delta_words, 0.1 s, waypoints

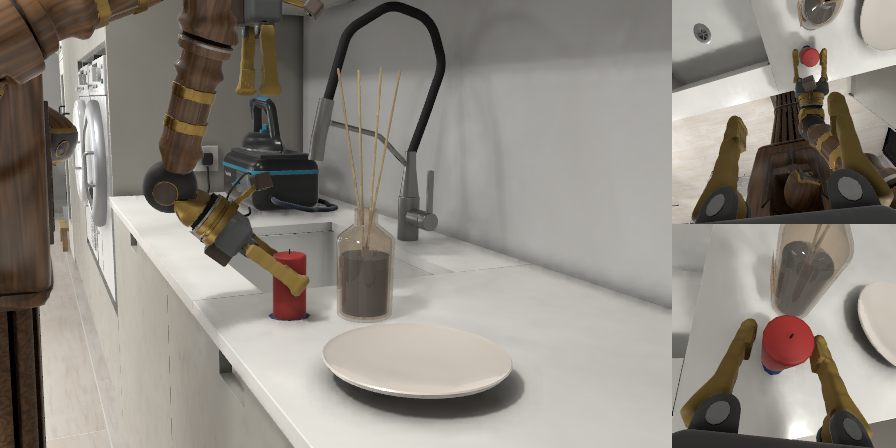R -60 242 924, 78 61 15, 18 0 -98, 65. L -114 -21 989, 0 100 0, 41 0 -91, 100. Camera 303, 0 18 98, 100 -1 0

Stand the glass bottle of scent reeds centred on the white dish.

R right 0 tipaway 0 open 19 L right 0 tipaway 0
